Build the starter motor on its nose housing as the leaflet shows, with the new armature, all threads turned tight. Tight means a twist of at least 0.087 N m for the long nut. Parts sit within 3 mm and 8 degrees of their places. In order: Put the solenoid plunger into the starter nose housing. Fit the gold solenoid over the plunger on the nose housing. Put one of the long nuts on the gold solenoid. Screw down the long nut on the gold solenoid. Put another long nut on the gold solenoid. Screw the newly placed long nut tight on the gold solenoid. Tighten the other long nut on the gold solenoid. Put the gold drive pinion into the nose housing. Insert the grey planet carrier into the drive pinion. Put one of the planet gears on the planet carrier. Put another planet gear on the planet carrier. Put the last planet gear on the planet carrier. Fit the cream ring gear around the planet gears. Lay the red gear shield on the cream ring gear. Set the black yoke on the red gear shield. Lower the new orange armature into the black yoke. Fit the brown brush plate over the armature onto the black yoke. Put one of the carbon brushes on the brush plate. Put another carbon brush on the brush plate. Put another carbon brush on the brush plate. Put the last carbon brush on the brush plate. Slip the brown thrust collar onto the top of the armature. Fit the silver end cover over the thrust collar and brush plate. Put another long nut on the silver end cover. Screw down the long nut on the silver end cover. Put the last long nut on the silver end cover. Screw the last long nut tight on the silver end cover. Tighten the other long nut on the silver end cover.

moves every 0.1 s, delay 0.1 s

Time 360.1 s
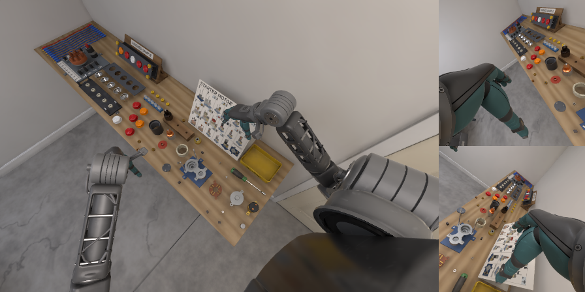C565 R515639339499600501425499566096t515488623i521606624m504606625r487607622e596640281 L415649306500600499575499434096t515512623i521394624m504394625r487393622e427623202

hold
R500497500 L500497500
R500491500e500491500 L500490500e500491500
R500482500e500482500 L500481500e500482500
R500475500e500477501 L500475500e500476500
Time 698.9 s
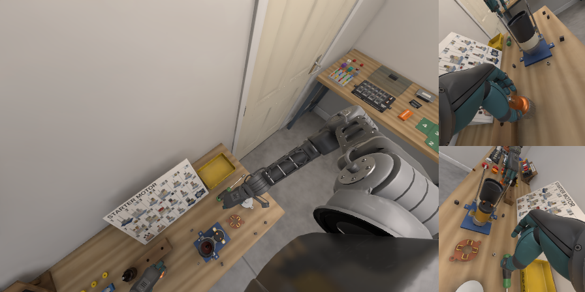C564 R514714275500600500407500464036t515512625i515581626m506544574r490540566e601613320 L432733201496600502449500414044t515483625i524423626m506424625r490460566e445625122

L500500499
Lt500494500i500507500m500505500
hold
Lt500495500i500507499m500505500
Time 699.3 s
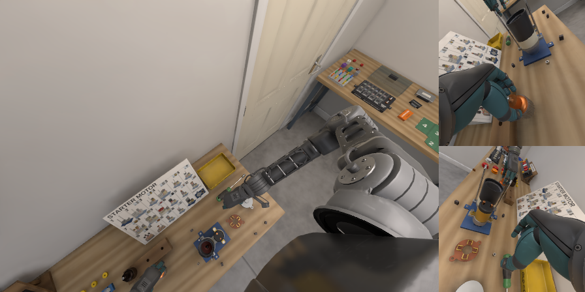C564 R514714275500600500407499464036t515512625i515581626m506544574r490540566e601613320 L432734201496600502449500414035t515478625i524429626m506428625r490460566e445625122

Lt500495500i500507500m500505500
Lt500495500i500506500m500505500
Lt500495500i500506500m500505500
Lt500494500i500507500m500505500
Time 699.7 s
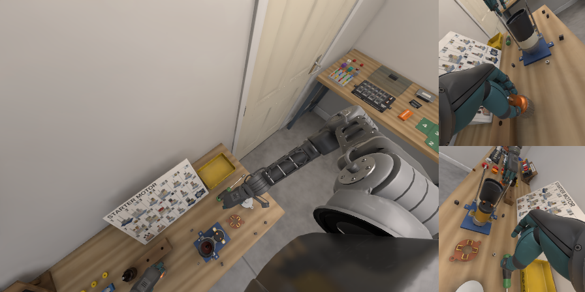C564 R514714275500600500407499464036t515512625i515581626m506544574r490540566e601613320 L432734201496600502449500414024t515474625i524436626m506434625r490460566e445625122

Lt500500499i500502499m500505500
Lt500497499i500503499m500501500
Lt501482495i499509497m500505497r500500499
Lt503468489i498515495m499511495r500500497
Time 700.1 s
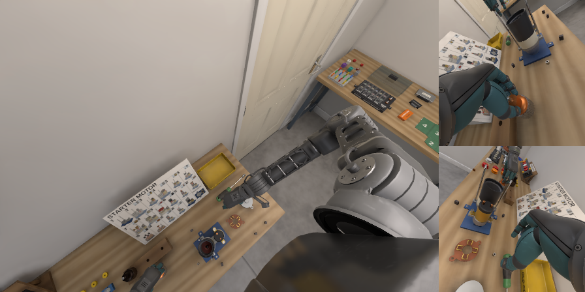C564 R514714275500600500407499464036t515512625i515581626m506544574r490540566e601613320 L432734201496600502449500414021t515473625i524438626m506436625r490460566e445625122

Lt505460482i496520492m499517492
Lt505462483r500500497
Li496520492m500518492r500500497
Li497521492r500500497
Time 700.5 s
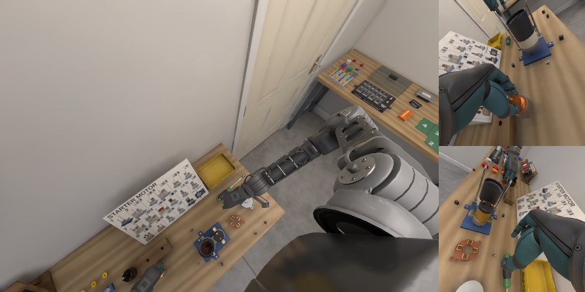C564 R514714275500600500407499464036t515512625i515581626m506544574r490540566e601613320 L432734201496600502449500414018t515471624i524438626m506436625r490460562e445625122

Lr500500497
hold
L500498500t505466485i494518492m498517492r500499497
L500487500t504473490i495514495m498513494
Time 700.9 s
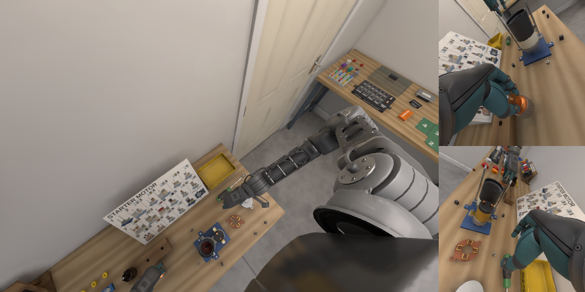C564 R514714275500600500407500464036t515512625i515581626m506544574r490540566e601613320 L432734201496600502449500414018t514471624i526439626m506436625r490459558e445625122

L500473501t505471489i496515494m499514494r500499498
L504459503500502500500t505468487i497518493m500515493r500499499
L512451506500504500500t505464484i496520492m500517492r500499499
L524454512500505500500t505463483i495520491m500518491r500499499
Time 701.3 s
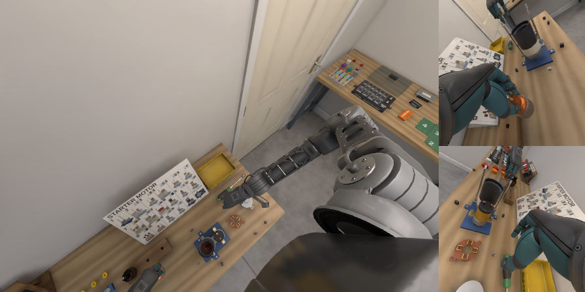C564 R514714275500600500407499464036t515512625i515581626m506544574r490540566e601613320 L434719202496600502446499416018t515471624i526439626m506436625r490458556e440615116

L533462517500505499500
L539468520501505499500
L540470520501505499500
L540471520500505499500
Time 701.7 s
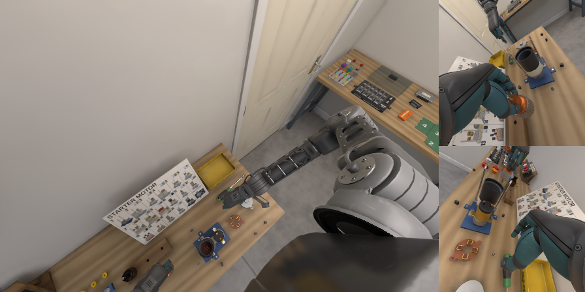C564 R514714275500600500407500464036t515512625i515581626m506544574r490540566e601613320 L449706210497600503440500420019t515471624i524438626m507436625r490457556e439612114

L541472520500505499500
L541471521501505500500
L540471520501505500500
L540471520500505499500
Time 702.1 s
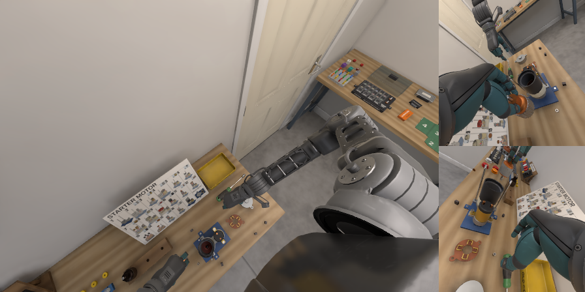C564 R514714275500600500407500464036t515512625i515581626m506544574r490540566e601613320 L467694218497600503435501424019t515471624i524438626m507436625r490457556e443618116

L540473520500505499500
L540483520500505499500
L538497519500505499500
L525515513500504499500e513519516
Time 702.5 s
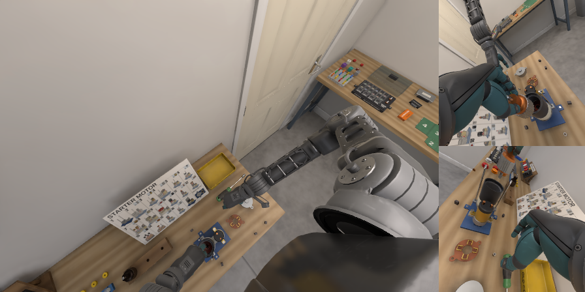C564 R514714275500600500407500464036t515512625i515581626m506544574r490540566e601613320 L483688226499600503429501429019t515471624i524438626m507436625r490457556e450629123

L510527506e506510510
L500529500
L500522499
L500511500
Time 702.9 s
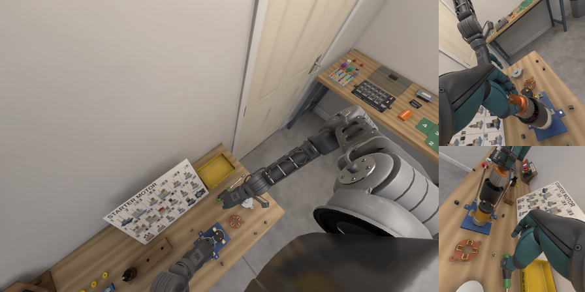C564 R515714275500600500407500464036t515512625i515581626m506544574r490540566e601613320 L486700228499600503428501430019t515471624i524438626m507436625r490457556e452632126

hold
hold
hold
L500499500
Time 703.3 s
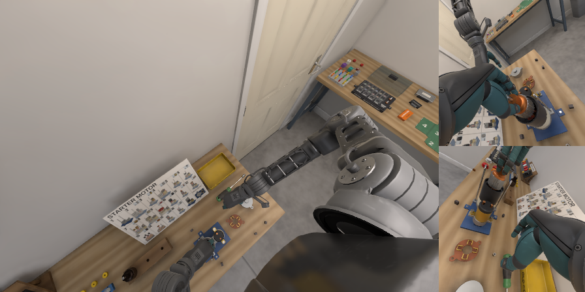C564 R514714275500600500407499464036t515512625i515581626m506544574r490540566e601613320 L486701228499600503428502430019t515471624i524438626m507436625r490457556e453632126

L500500500
L500501500500501501500
L500502500
L499503500
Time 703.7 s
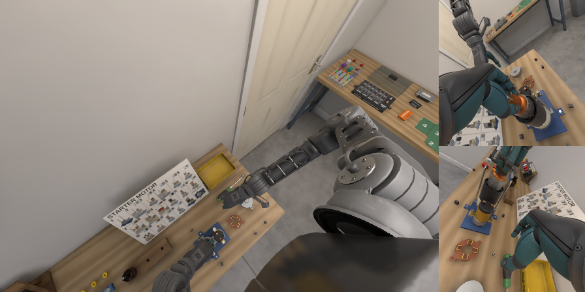C564 R514714275500600500407500464036t515512625i515581626m506544574r490540566e601613320 L486702228499600503428501431019t515471624i524438626m507436625r490457556e453633127

L499504500
L500504500
L500504500
L500504500
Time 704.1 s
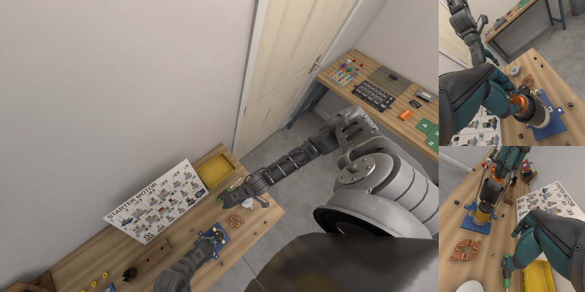C564 R515714275500600500407500464036t515512625i515581626m506544574r490540566e601613320 L486705228499600503428501431019t515471624i524438626m507436625r490457556e453633127

L499504500
L500503500
L500503500
L500504500
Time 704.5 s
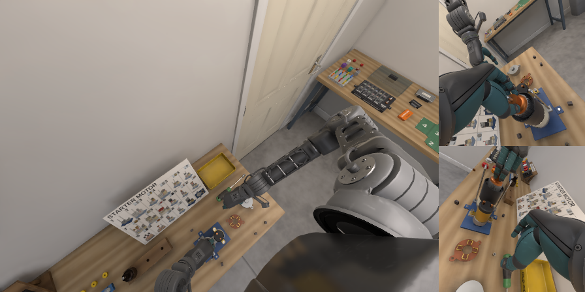C564 R514714275500600500407500464036t515512625i515581626m506544574r490540566e601613320 L486707228499600503428501431019t515471624i524438626m507436625r490457556e454633127

L500504500
L500504500
L500503500
L500504500t506463483i496520492
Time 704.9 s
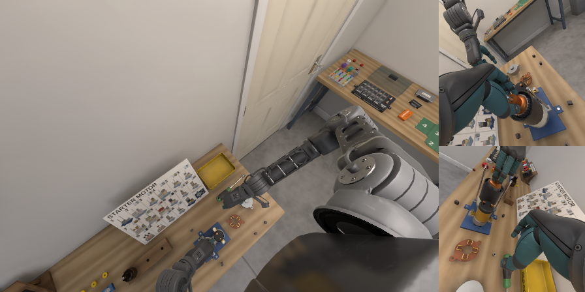C564 R514714275500600500407500464036t515512625i515581626m506544574r490540566e601613320 L486710228499600503428501431019t515471624i524438626m507436625r490457556e454634128

L499504500
L499504500
L500503500
L500503500
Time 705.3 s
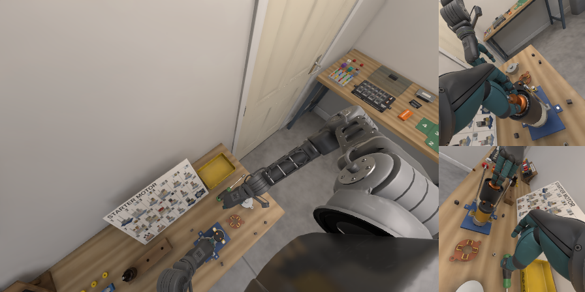C564 R514714275500600500407500464036t515512625i515581626m506544574r490540566e601613320 L486712227499600503428501431019t516471624i524438626m507436625r490457556e455635128

L500502500
hold
L500499500
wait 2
L500501500t502480494i499511497m499509496
Lt500501500i500501500m500501500
Lt500502500i500498500m500498500
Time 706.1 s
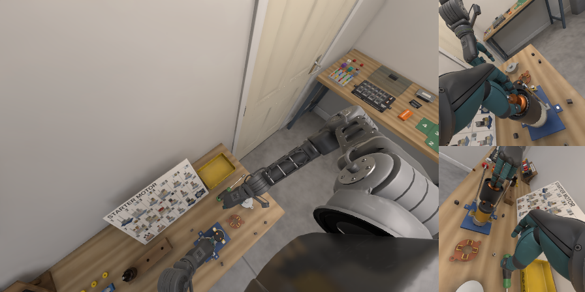C564 R514714275500600500407499464036t515512625i515581626m506544574r490540566e601613319 L486713228499600503428501431020t517472625i525437626m507436625r490457556e455635129

Lt500504500i499496500m501496500
Lt500508500i500488500m500489500r500501503
Lt499508499i499489499m500490500r500501505
Lt499504499i500494499m499496500r500501505
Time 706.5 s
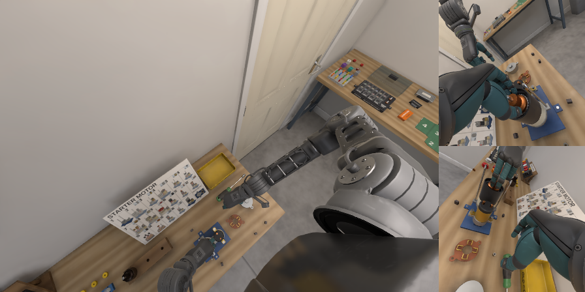C564 R514714275500600500407499464036t515512625i515581626m506544574r490540566e601613319 L486713228499600503428501431038t516480625i524427626m507426625r490458558e455635129

Lt499500500r500501506
Li500501500r500501505
Lr500501504
hold
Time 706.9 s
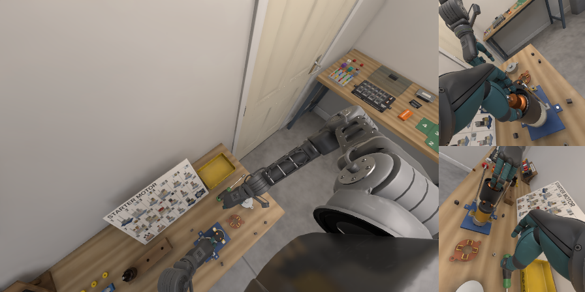C564 R514714275500600500407499464036t515512625i515581626m506544574r490540566e601613320 L486713227499600503428501431039t515480624i524427625m506427625r490460565e455635129

Lt500499500
hold
Ri500501500m500500501
Rt500494501i502507501m499501512
Rt500486501i505514501m498509532
Rt500480499i507520499m499538546
Rt500483497i506514498m501559535
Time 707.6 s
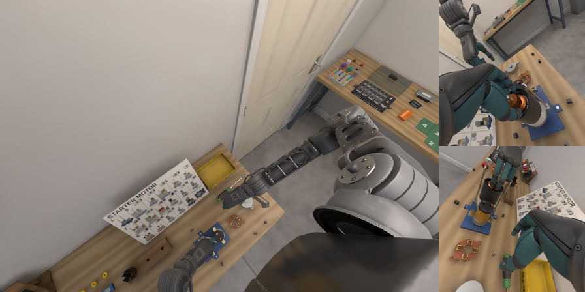C564 R514714275500600500407499464054t515501626i518593627m505548600r490540566e601613319 L486713227499600503428501431038t515480624i524427625m506427625r490460566e455635129

Ri504509498m502544516
Rm501527502
hold
hold
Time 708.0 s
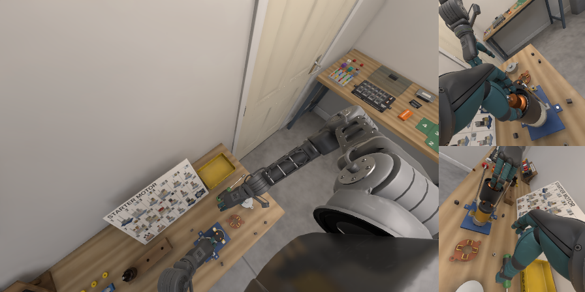C564 R514714275500600500407499464096t515488623i524606624m506603626r490540566e601613320 L486713227499600503428501431038t515480624i524427625m506427625r490460566e455635129

hold
hold
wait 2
R502509494500493500500t500508501i500495501m500495499 L500488500
R504519487500486500500 L498475500500499500500
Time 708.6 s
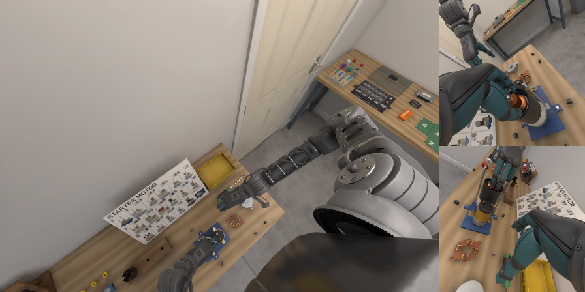C564 R515716274500600500408500461096t515490623i524604625m506605626r490540566e599613320 L486712228499600503428501431038t515480624i524427625m506427625r490460566e455635128

R504524484500482501500t500506501i500494500m500496499 L489467499500496500500e489489490
R506524484499482500500t500503501i500498500m500499500 L480468498500493499500
R505524484499482500500t500500501i500498500m500497500 L467482498499491499500
R505524484500481500500 L456499498499490499500
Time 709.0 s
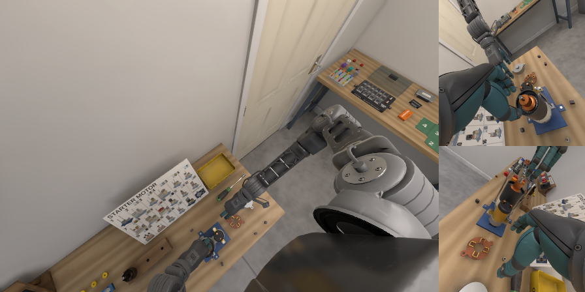C564 R517726267499600499421499439088t515496625i523599625m506600625r490540566e587616323 L478700227499600502434501425038t515480624i524427625m506427625r490460566e450629124

R506524484500481500500 L450510498499490499500
R505524484499482500500 L450513497499489500500
R505524484499482500500 L451514498499489500500
R505523484500482500500 L451514497499490500500
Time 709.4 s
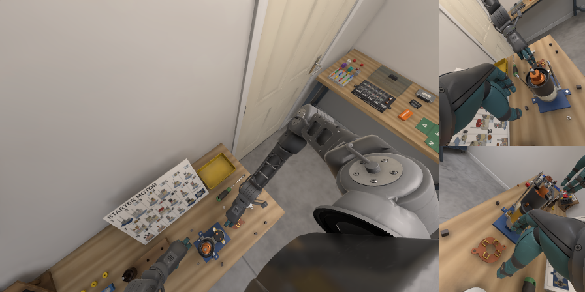C564 R519736260499600498440498420088t515496625i523598625m506599625r490540566e568619326 L458705226500600501446500416038t515480624i523427625m506427625r490460566e446626123

R505521487500484500500 L451513498500490500500
R504517489500487500500 L453513497500490499500
R503510494500492500500 L458513498499490499500e492499505
L465513498499492500500
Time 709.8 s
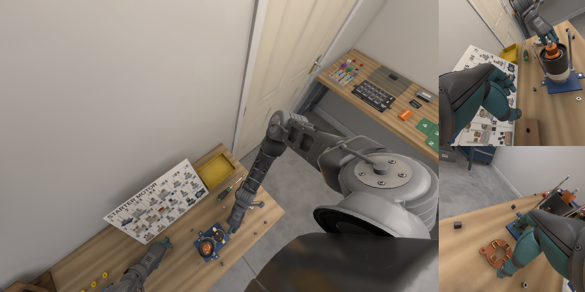C564 R521743256499600498456498410088t515496625i523598625m506598625r490540566e554621323 L438710225501600500459500409038t515480624i523427625m506427625r490460566e442625125

L478514499500495501500
L488515499500497500500
L495510500
hold
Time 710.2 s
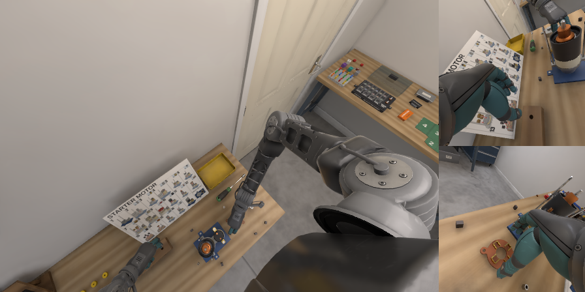C564 R521743256499600498457498410088t515496625i523598625m506598625r490540566e553621323 L431715224501600500464500407038t515480624i523427625m506427625r490460566e442627127

hold
hold
hold
R500510499
R500519499
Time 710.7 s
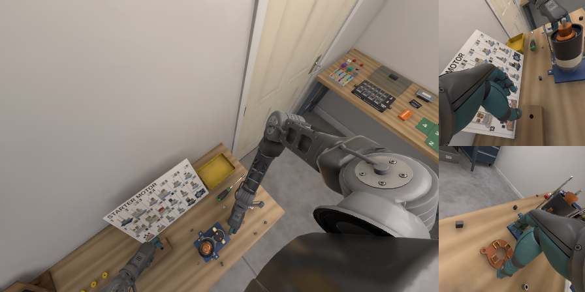C564 R521744256499600498457498410088t515496625i523598625m506598625r490540566e553622323 L431715225501600500464500407038t515480624i523427625m506427625r490460566e442627127

R500522499
R499519501
R500515500
R500511499
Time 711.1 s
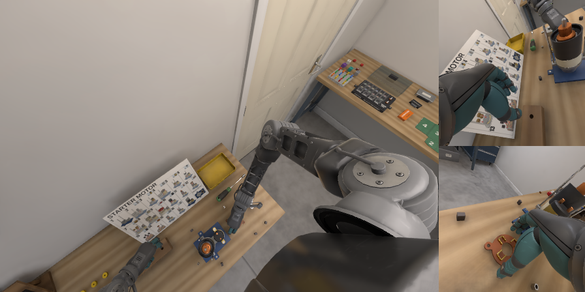C564 R521753255499600498457498410088t515496625i523598625m506598625r490540566e550627317 L431715224501600500464500407038t515480624i523427625m506427625r490460566e442627127

R500507500
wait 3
Rt500504500i500495500m500494501
hold
Ri500495500
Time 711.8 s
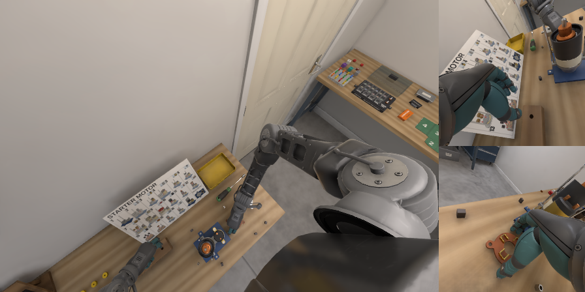C564 R521754255499600498457498410083t515496624i523593625m506596625r490540566e549628316 L431715224501600500464500407038t515480624i523427625m506427625r490460566e442627127

Rt500505500i500495500m500495500
R501501501i500495500m500495500
Rt500505500i500495500m500495500
Rt500506500i500495500m500495500
Rt500506500i500495500m500495500
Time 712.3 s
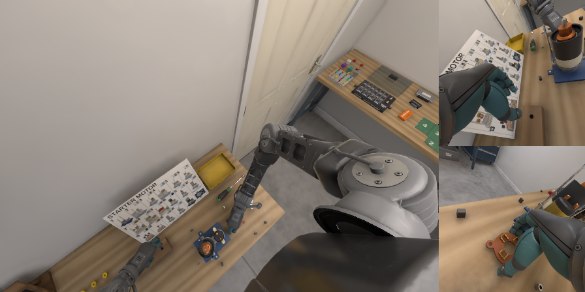C564 R521754255499600498457498410076t515499624i523587625m506592625r490540566e549628316 L431715225501600500464500407038t515480624i523427625m506427625r490460566e442627127

Rt500507500i500495500m500495500
Rt500507500i501500500m500495500
Rt500502500m500495500
Rm500495500
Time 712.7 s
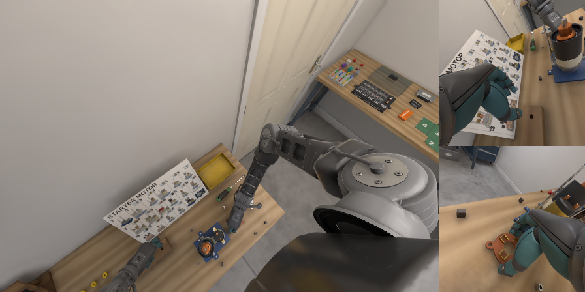C564 R521754256499600498457498410070t515502624i524585625m506587625r490540566e549628316 L431715225501600500464500407038t515480624i523427625m506427625r490460566e442627127

R500501500499500500500m500495500
Ri499499500
Rt500509501i499497500m500499500
Rt500518500i499493500m500495499r500501498
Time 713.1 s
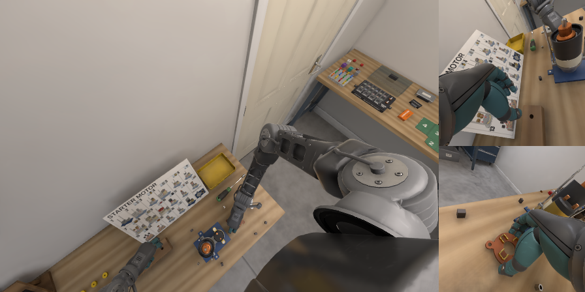C564 R521754255499600498457498410069t515501624i524585625m506584625r490540566e549627316 L431715224501600500464500407038t515480624i523427625m506427625r490460566e442627127

Rt501527499i499489500m500491499r500500497
Rt501528498i499489499m500489498r500500497
Ri499488499m500489498r500500497
Rr500500497
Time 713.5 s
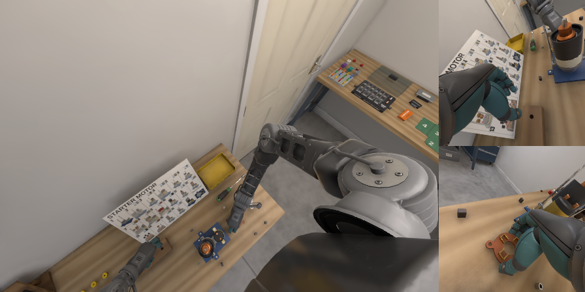C564 R521754256499600498457498410066t515503624i524584625m506584625r490540563e549627316 L431715225501600500464500407038t515480624i523427625m506427625r490460566e442627127

Rr500500497
Rr500500497
hold
R500494499r500501498
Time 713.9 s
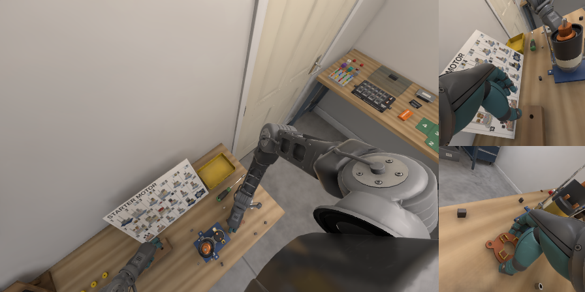C564 R521754256500600498457498410065t515503624i524584625m506584625r490541559e549627316 L431715225501600500464500407038t515480624i523427625m506427625r490460566e442627127

R500482499
R500467500
R500456501500500500500r500501499
R500449501
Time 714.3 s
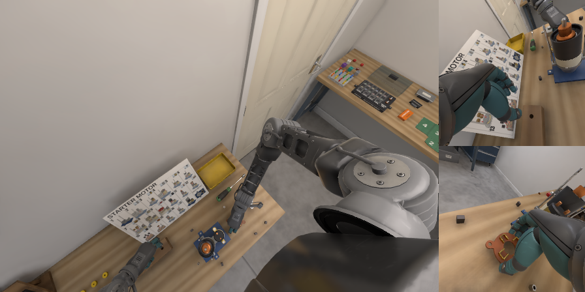C564 R521744256499600498457498410065t515504624i524584625m506584625r490542557e553620324 L431715225501600500464500407038t515480624i523427625m506427625r490460566e442627127

R499447500
R498448499500504500500
R495451495500510500500
R489456490499515500500
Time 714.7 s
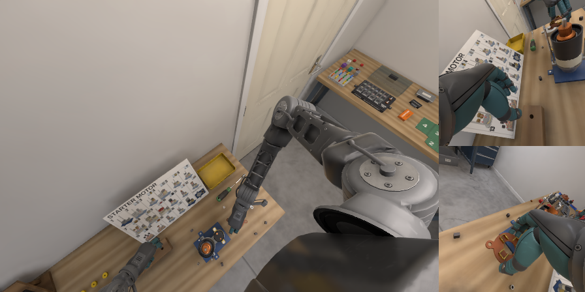C564 R520723255499600498453498412065t515504624i524584625m506584625r490542556e565610332 L431715225501600500464500407038t515480624i523427625m506427625r490460566e442627127

R480463484499518500500
R471470479500519500500
R467477475500519500500
R464480474500519500500 L500500500
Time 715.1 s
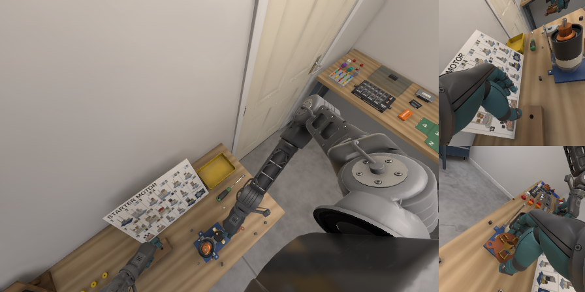C564 R511708248499600498432498426065t515504624i524584625m506584625r490542556e578617326 L431715224501600500464500407038t515480624i523427625m506427625r490460566e442627127

R464481473500519501500
R464482473500519501500e491531473
R464482473500519501500e486530471
R465484474500518501500
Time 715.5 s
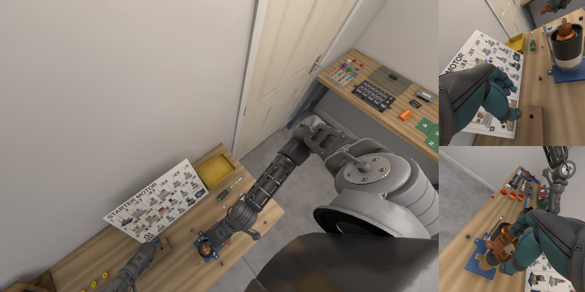C564 R496700237499600498415498448065t515504624i524584625m506584625r490542556e575629315 L431715224501600500464500407038t515480624i523427625m506427625r490460566e442627127

R469490475500516500500
R477500482500512500500
R487510490501507501500
R497514497501503500500
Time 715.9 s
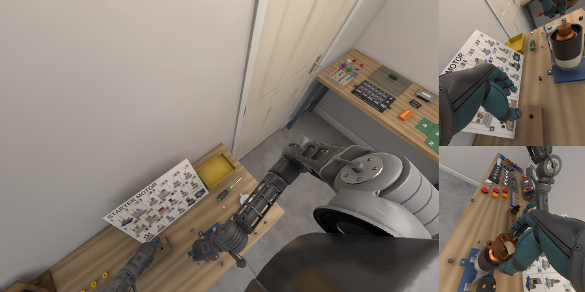C564 R485698229498600498406498466065t515504624i524584625m506584625r490542556e570638304 L431715224501600500464500407038t515480624i523427625m506427625r490460566e442627127

R500508499500501500500
hold
hold
hold
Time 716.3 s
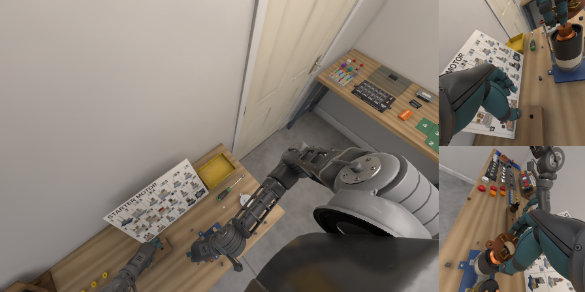C564 R484701228498600499405498468065t515504624i524584625m506584625r490542556e570639303 L431715224501600500464500407038t515480624i523427625m506427625r490460566e442627127

hold
R500501500
R500503500
R500505500
R500505500
R500504500
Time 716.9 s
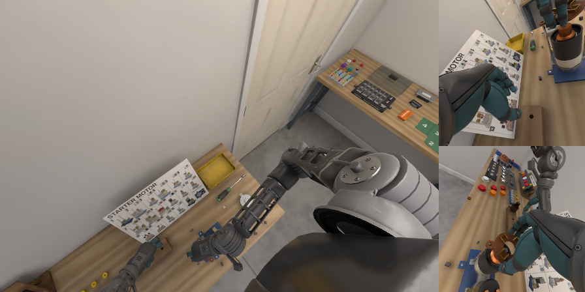C564 R484702228498600499405498468065t515504624i524584625m506584625r490542556e570639302 L431715224501600500464500407038t515480624i523427625m506427625r490460566e442627127

R500504500
R500504500
R500504500
hold
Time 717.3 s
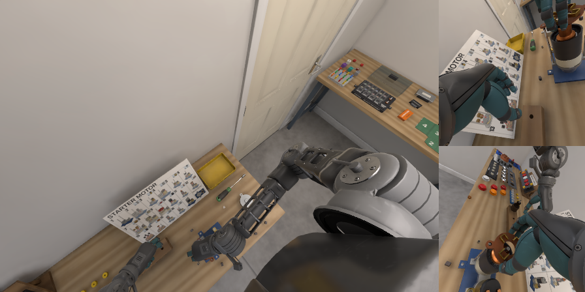C564 R484704228498600499405498468065t515504624i524584625m506584625r490542556e570639302 L431715224501600500464500407038t515480624i523427625m506427625r490460566e442627127

hold
hold
R500501500
R500503500
R500505500
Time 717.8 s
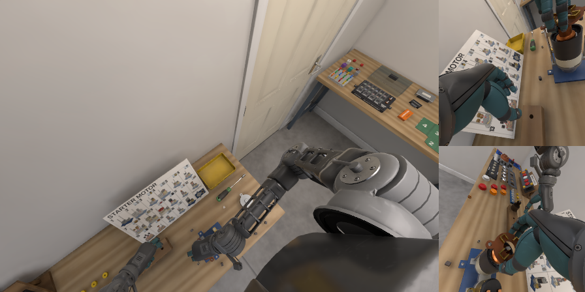C564 R484705229498600499405498468065t515504624i524584625m506584625r490542556e570640302 L431715224501600500464500407038t515480624i523427625m506427625r490460566e442627127

R500506500
R500506500
R500506500
R500506500
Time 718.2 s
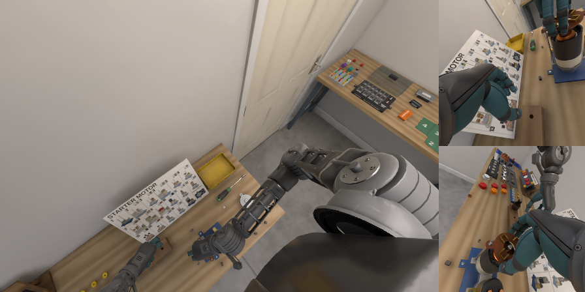C564 R484707228498600499405498468065t515504624i524584625m506584625r490542556e570640301 L431715224501600500464500407038t515480624i523427625m506427625r490460566e442627127

R500506500
R500505500
R500505500
R500506500e498500501
